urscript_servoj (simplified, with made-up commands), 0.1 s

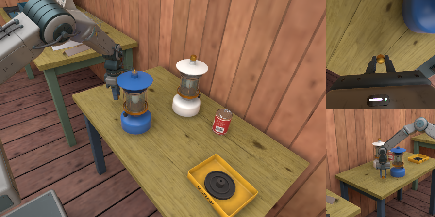R joints -2 59 26 78 -31 50 -96, 647 183 47, 0 -1 -100, -73 -69 0, 24. Torso joints 404. Base. Camera 257 -586 661, 52 58 -63, 77 -64 5
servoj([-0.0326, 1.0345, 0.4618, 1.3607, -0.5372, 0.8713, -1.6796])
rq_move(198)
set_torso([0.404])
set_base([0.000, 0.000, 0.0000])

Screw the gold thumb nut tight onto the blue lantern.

servoj([-0.0088, 0.9532, 0.4934, 1.3681, -0.5069, 0.9474, -1.7069])
rq_move(208)
